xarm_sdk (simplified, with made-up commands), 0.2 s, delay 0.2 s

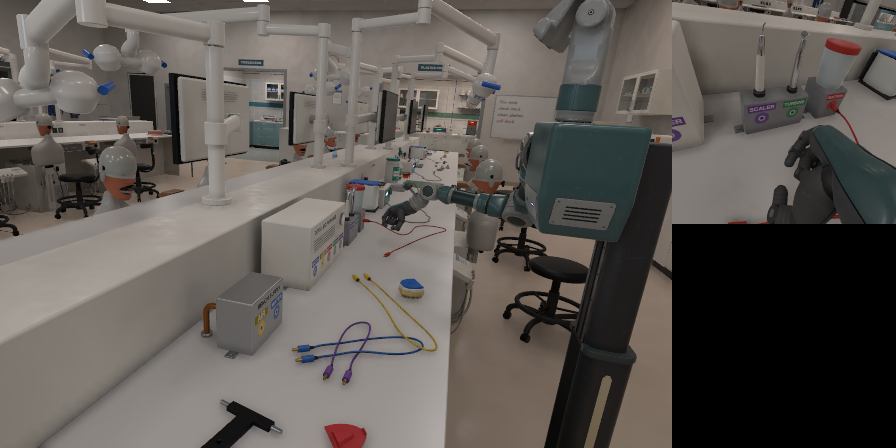R 486 -563 948, 30 33 -89, 75 -67 0, 13, tips 17 27 106, 17 67 108, 6 43 74, -10 40 66, -21 39 60. Base. Camera 279 959 1385, 26 -93 -27, -96 -28 6
arm.set_servo_cartesian([486.2, -563.0, 947.5, -180.0, -26.6, 48.2])
arm.set_gripper_position(118)
arm.move_thumb(17.0, 26.9, 106.5)
arm.move_index(17.4, 66.9, 107.6)
arm.move_middle(6.5, 43.4, 74.2)
arm.move_ring(-9.9, 40.0, 66.0)
arm.move_little(-21.1, 38.9, 59.7)
base.move(0.0, 0.0, 0.0)

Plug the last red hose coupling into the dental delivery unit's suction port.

arm.set_servo_cartesian([453.6, -543.5, 907.2, -179.8, -25.4, 66.0])
arm.move_thumb(17.8, 26.1, 106.2)
arm.move_index(17.5, 67.5, 107.3)
arm.move_middle(6.5, 43.5, 73.8)
arm.move_ring(-10.0, 40.1, 65.4)
arm.move_little(-20.8, 38.8, 59.7)
base.move(0.0, -0.2, 0.0)
